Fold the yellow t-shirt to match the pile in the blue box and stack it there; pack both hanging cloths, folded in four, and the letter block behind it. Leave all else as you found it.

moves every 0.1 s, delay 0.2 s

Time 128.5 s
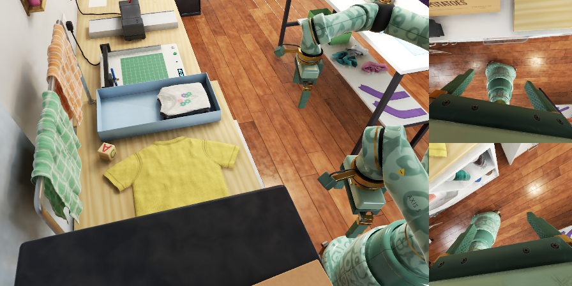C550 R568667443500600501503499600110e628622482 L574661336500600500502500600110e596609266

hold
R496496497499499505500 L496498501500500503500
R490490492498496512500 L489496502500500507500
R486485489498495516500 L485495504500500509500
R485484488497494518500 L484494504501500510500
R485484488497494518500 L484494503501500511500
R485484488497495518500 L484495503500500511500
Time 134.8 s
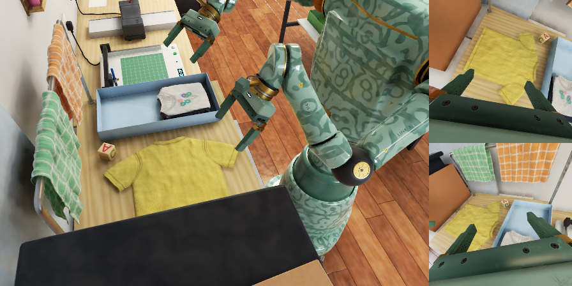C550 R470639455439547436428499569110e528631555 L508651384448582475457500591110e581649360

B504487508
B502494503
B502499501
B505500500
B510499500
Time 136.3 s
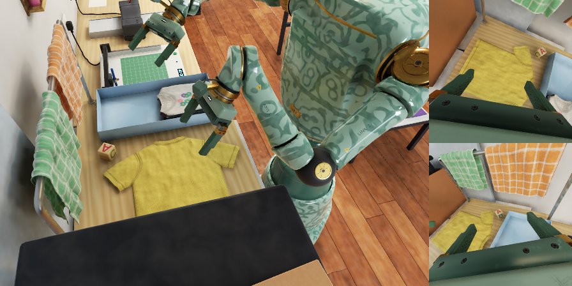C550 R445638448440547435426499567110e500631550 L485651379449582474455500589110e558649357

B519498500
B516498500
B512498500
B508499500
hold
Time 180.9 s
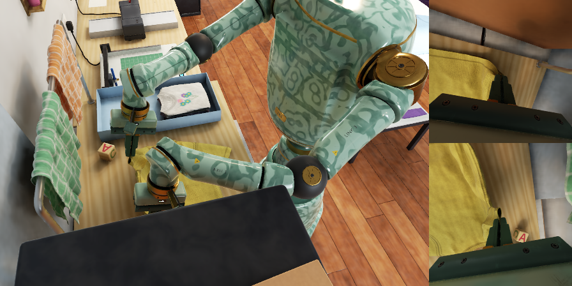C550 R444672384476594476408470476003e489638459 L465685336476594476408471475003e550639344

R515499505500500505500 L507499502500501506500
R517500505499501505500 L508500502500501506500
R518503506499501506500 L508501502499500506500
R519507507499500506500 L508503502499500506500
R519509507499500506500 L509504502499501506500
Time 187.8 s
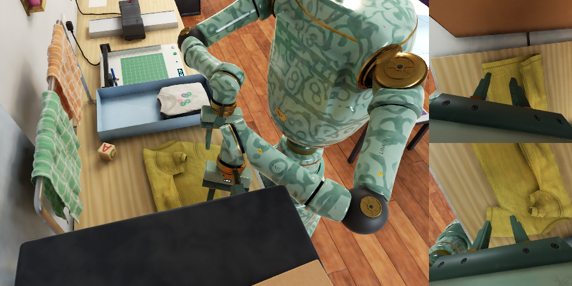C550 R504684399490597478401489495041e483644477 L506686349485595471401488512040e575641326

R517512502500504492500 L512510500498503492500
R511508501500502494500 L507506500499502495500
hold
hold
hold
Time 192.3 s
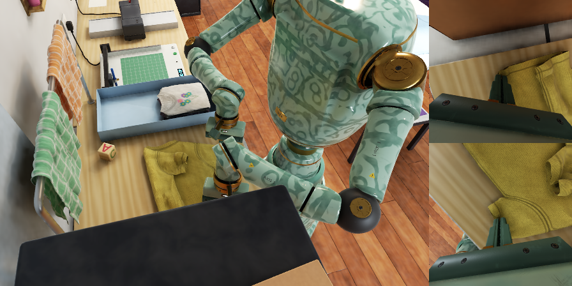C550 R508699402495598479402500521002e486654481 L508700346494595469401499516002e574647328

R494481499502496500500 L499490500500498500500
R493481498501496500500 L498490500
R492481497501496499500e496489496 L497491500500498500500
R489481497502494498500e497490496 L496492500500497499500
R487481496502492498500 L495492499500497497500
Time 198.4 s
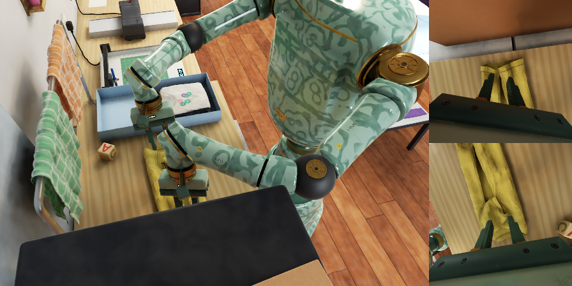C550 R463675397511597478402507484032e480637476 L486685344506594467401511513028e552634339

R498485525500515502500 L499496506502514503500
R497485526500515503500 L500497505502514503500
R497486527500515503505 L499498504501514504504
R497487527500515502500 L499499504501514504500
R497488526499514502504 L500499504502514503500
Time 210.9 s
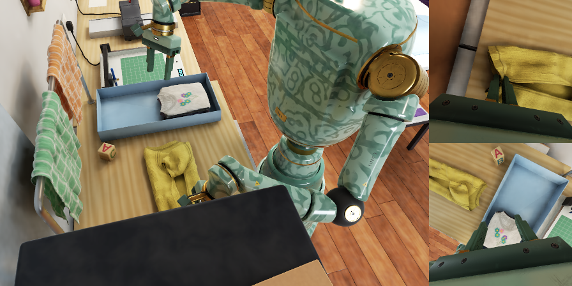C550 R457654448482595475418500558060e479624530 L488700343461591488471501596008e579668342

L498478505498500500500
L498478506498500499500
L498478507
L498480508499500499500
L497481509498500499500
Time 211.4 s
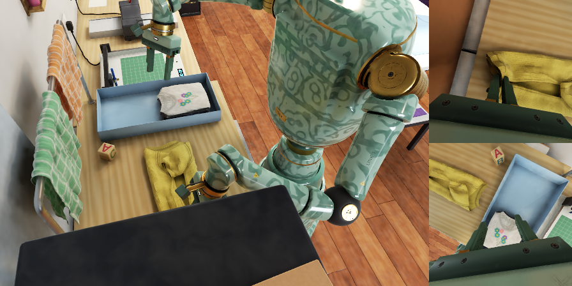C550 R457654448482595475418500558060e479624530 L487691346462591485471503596007e574665342

L497481509498500500500
L497481510498500500500
L497481512497501500500
L496482514496501500500e486495507
L495482516496501500500
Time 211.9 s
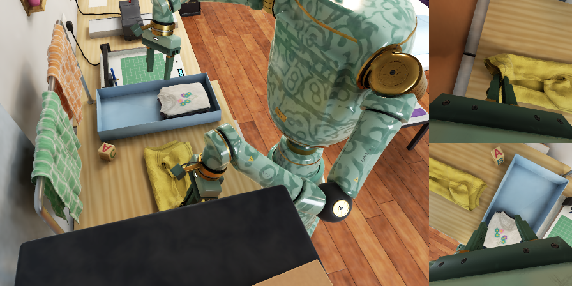C550 R457654448482595475418500558060e479624530 L485680351462591482471507596007e568661342

L495483519496501500500
L495485519497500500500
L495487518497500500500
L495490518496501500500
L495493518496501500500
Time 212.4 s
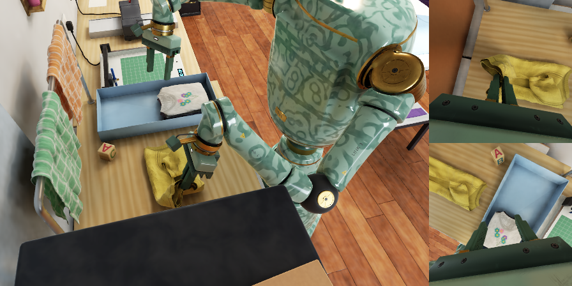C550 R457654448482595475418500558060e479624530 L482671360462589476472513595007e559657347

L495495518497501501500
L495496519497501501500e488493507
L495496519497501500500e487488504
L494496519497501500500e487488505
L494497519496501500500e488488505
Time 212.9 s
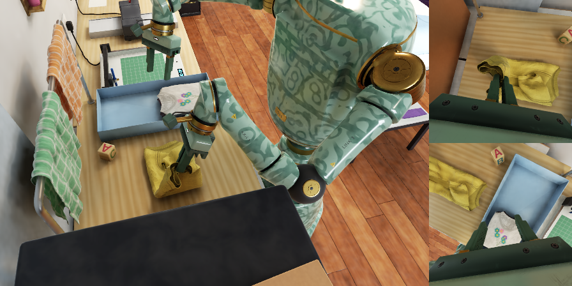C550 R457654448482595475418500558060e479624530 L479668370461587471474520595007e552653350

L495498519496501500500e488486505
L495499519497501500500e488489508
L495501519497500500500
L495503519497500501500
L495506519497501501500
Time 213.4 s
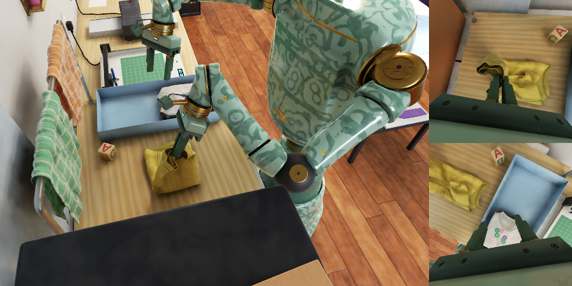C550 R457654448482595475418500558060e479624530 L475667380461585465475526593007e545647355

L495509520496501500500
L495511519496501500500
L495512518497500501500
L496512516497500501500
L496512515497501500500
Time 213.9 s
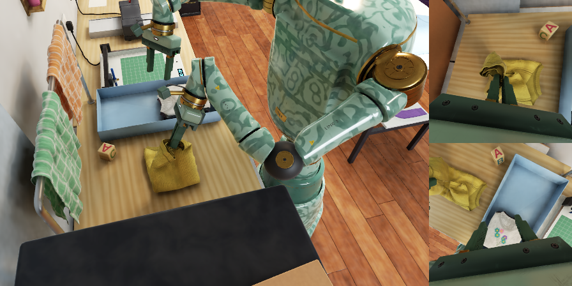C550 R457654448482595475418500558060e479624530 L472672391460582460476533591007e541649364

L496512514497501500500
L497513512497500500500
L497514511497500499500
L497515511497500499500
L497515509
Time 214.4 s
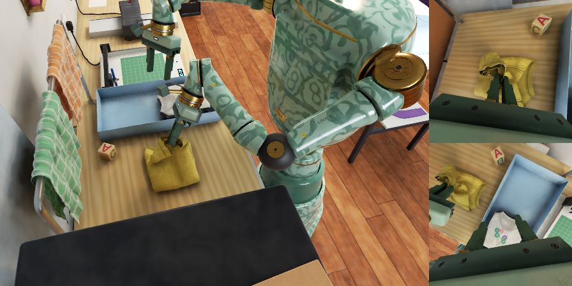C550 R457654448482595475418500558060e479624530 L470679398460580455476538589007e539650371

L498515509498500500500
L498516507497500499500
L499515506497500499500
L499509504
hold
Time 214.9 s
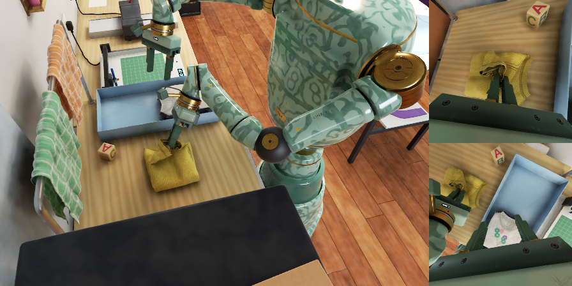C550 R457654448482595475418500558060e479624530 L468688403461578451477543587007e538652378

hold
L501499499
hold
hold
hold
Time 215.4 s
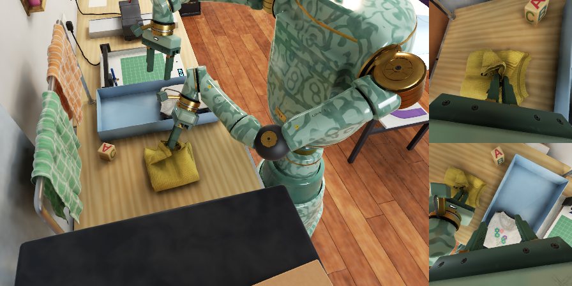C550 R457654448482595475418500558060e479624530 L468689403461578450477544587007e538652378

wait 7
L500501502502500501500
L500503503504500501500
L500503503504500501500
L500503502504500501504
L500502501506500501500
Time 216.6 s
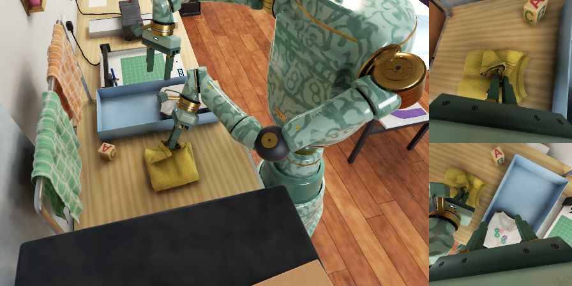C550 R457654448482595475418500558060e479624530 L468690404460579454476540589007e539652377

L501500500507500501511
L501500500508500501500
L501501499508500500512
L500501499508500500500
L500500501507500501500
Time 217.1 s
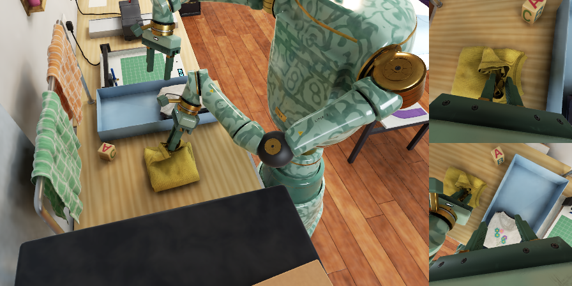C550 R457654448482595475418500558060e479624530 L468691404459584464475528593034e541654373

L500500502506499500500
L499500504504500500500
L497500508503500500500
L496500511503500500500
L495500513503500500500
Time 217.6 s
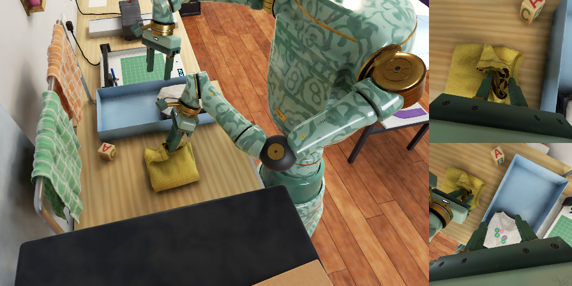C550 R457654448482595475418500558060e479624530 L467692406459587473475518595034e541654372

L495500513503500500500
L496500512503500500500e495495508
L497500512503500500500e496495506
L498500510503500500500
L498500507503500500500
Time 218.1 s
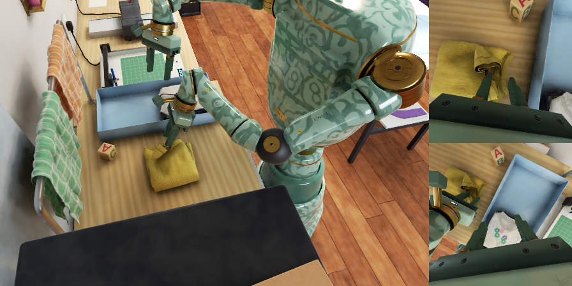C550 R457654448482595475418500558060e479624530 L464692412459588477475513596034e539653376

L499495504503500500500
L501488503503500500500
L503481502503500501500
L503478502502500501500
L503479501502500501500
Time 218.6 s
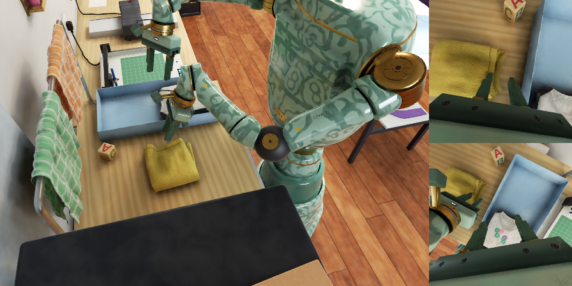C550 R457654448482595475418500558060e479624530 L464688416459590483475507596034e538651376

L503482501503500501503
L503487500505500500500
L503491498506500500500
L504493494507500500500
L505494490507500499503
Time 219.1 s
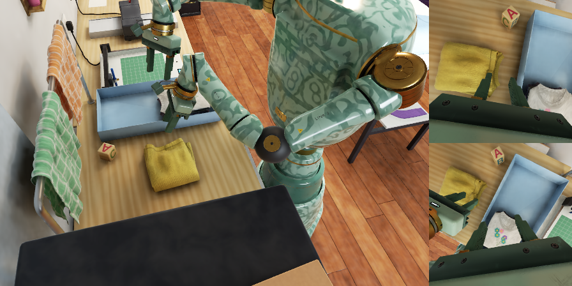C550 R457654448482595475418500558060e479624530 L465679416458590489475500597037e538650373

L506494486507501499500
L507495482507501500503
L508495478507500500500
L509496475506500499500
L509496472506500499500
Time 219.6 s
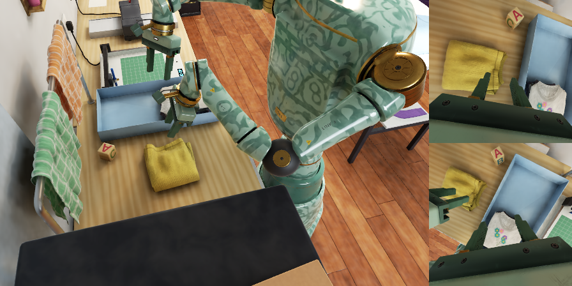C550 R457654448482595475418500558060e479624530 L469676407458591502475487596043e544652363

L509496470507500500504
L510497467507501500500
L511498464507501500503
L511498462506500499500
L511499464506500499500
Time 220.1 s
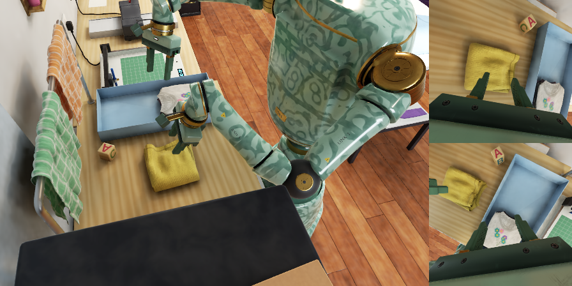C550 R457654448482595474418500558060e479624530 L473675392459590513476476594050e551654352

L507499477
L502499493501500500500
hold
L500500501
R500499502 L500501499501500500500
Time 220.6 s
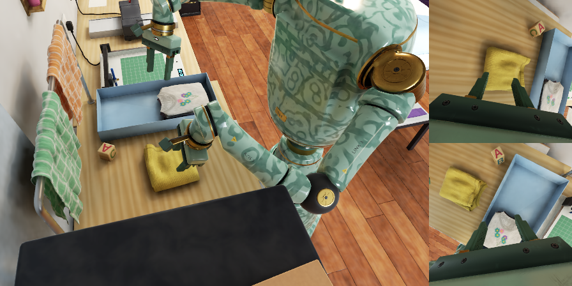C550 R457654448482595475418500558060e479624530 L477674380459589519476469592050e560654343

R495499513498502502500 L499509495504500501500
R490498525496504504497 L498517492507499501500
R488498531496505504500 L498518493509499502500
R487498531496505504497 L498518493510500502500
R488498530496505504500 L497517494510500502500e510515505
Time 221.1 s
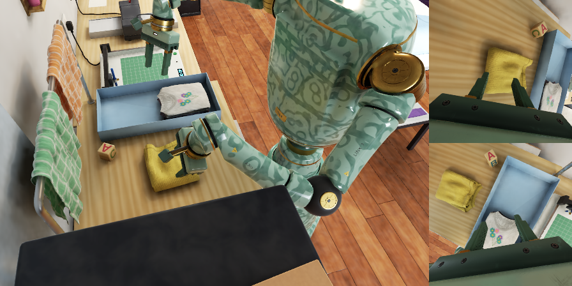C550 R453654457477593471421499562057e484625539 L476680377458586527476460588050e564659344

R488498530496505504500 L498516495509499502500e509514506
R487498531496505504500 L499514498509499502500e509512506
R487497531496505503497 L499512500509499502500e507510505
R487497531496505503500 L499512500506500501500
R487498531496505504500 L500512501502500500500
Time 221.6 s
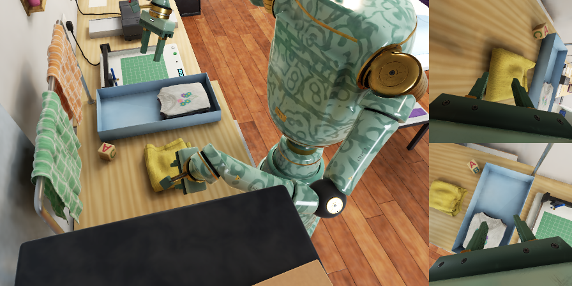C550 R447653472468589467427499568053e492623552 L475688375455580541477446581050e568665346

R487498530496505504500 L500511502
R488497531496505504497 L500511503
R488497531496505504500 L499509504
R488498529497504504500 L499507504
R492498518498503502500 L500504503
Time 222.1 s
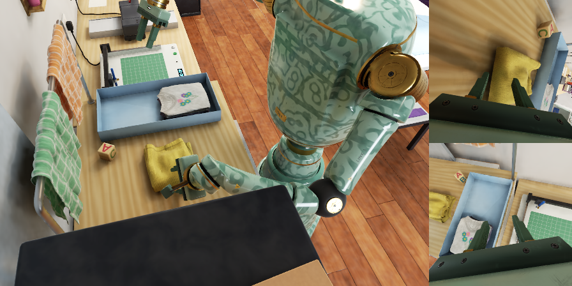C550 R440652489459584464434500575050e505617564 L475695376455578543477443579050e570668348

R498499506499501501500
hold
hold
L500501501500500500497
L500502502500500500494
L499503503
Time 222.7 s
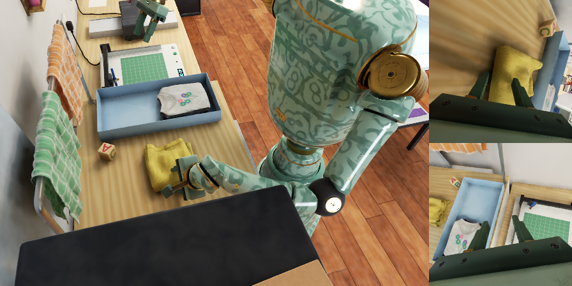C550 R437651495456582463436500577050e511613568 L474696377455578543477443579050e570669349

L499502502500500500496
L499503503
L499503503500500500490
L499504504501500500490
L499502503501500501495
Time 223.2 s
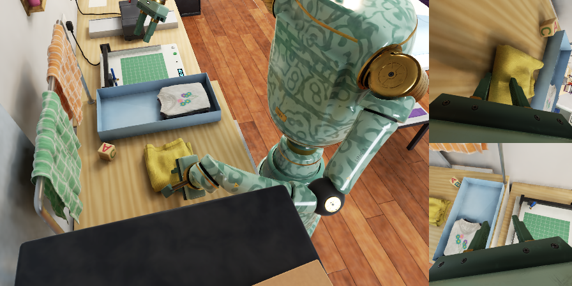C550 R437651495456582463436500577050e511613568 L474697378455578543476443579030e569669350

L499503504
L499504505500500500490
L498503504
L498502504500500500492
L498503504
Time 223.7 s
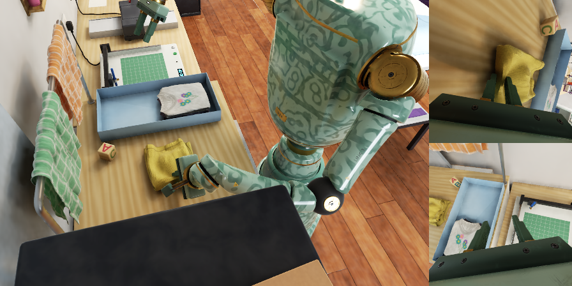C550 R437651495456582463436500577050e511613568 L474698380455578543476443579019e569670351

L499501503500500500496
L499502503
L499501502
hold
hold
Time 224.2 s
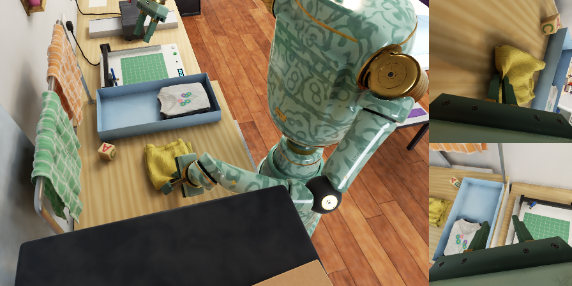C550 R437651495456582463436500577050e511613568 L473699381455578543476443579008e569670352

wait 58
L499495503499500500500
L499489505498500500500
L499486505497500499500
L500485504497500499500
L500484504497500499500
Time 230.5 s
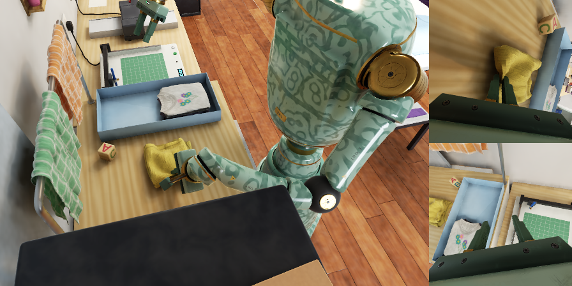C550 R437651495456582463436500577050e511613568 L473696383455579541476445580007e568669351

L499485505497500499500
L499485507497500499500
L499486507497500499500
L499485507497500499500
L499485507497500499500
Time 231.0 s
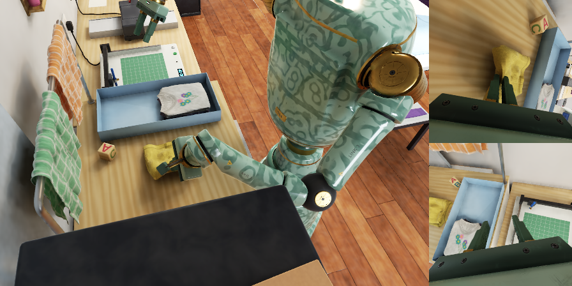C550 R437651495456582463436500577050e511613568 L472687386457583536475451583007e563664350

L498485507495500499500
L498485508493500498500e486490505
L499485509492500498500
L499485510492500498500
L498485511492500498500
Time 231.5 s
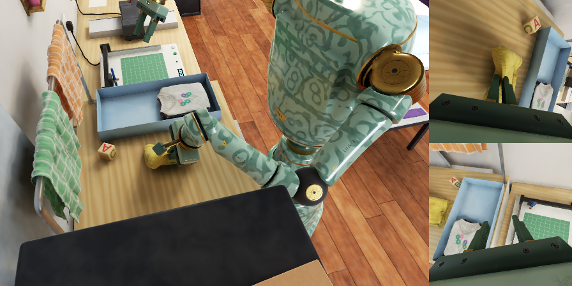C550 R437651495456582463436500577050e511613568 L471679390459587527473461588007e556659352

L498485511492500497500
L498485512492500497500
L498485512492500498500
L498485513492500498500
L498486513493500498500
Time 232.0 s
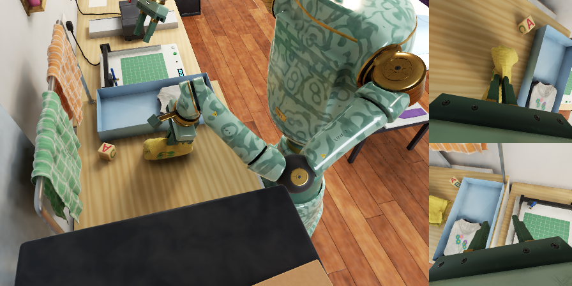C550 R437651495456582463436500577050e511613568 L469671396463592513472476593007e546650355

L498491508496500499500
hold
L501499500
hold
hold
